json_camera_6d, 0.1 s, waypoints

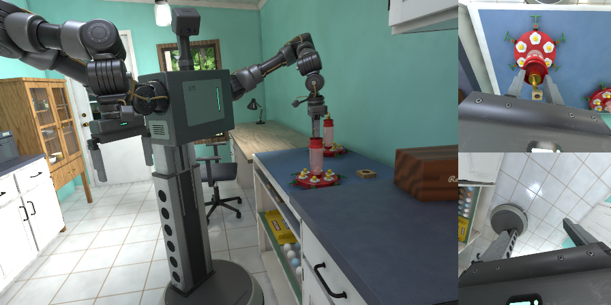R -241 37 625, 10 96 25, -63 25 -73, 110. L 367 -82 1118, 10 96 25, 11 -26 96, 38. Base. Camera 481, -10 -96 -25
{"right": {"position": [-0.241, 0.037, 0.625], "rotation": [0.770, 0.090, -0.631, -0.631, 0.255, -0.733], "gripper": 0.110}, "left": {"position": [0.367, -0.082, 1.118], "rotation": [-0.989, 0.064, 0.130, 0.109, -0.259, 0.960], "gripper": 0.038}, "base": [0.000, 0.000, 0.000]}

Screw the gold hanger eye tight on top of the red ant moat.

{"right": {"position": [-0.240, 0.037, 0.626], "rotation": [0.770, 0.090, -0.631, -0.631, 0.255, -0.733], "gripper": 0.110}, "left": {"position": [0.367, -0.081, 1.119], "rotation": [-0.769, 0.232, -0.596, -0.632, -0.135, 0.763], "gripper": 0.038}, "base": [0.000, 0.000, 0.000]}
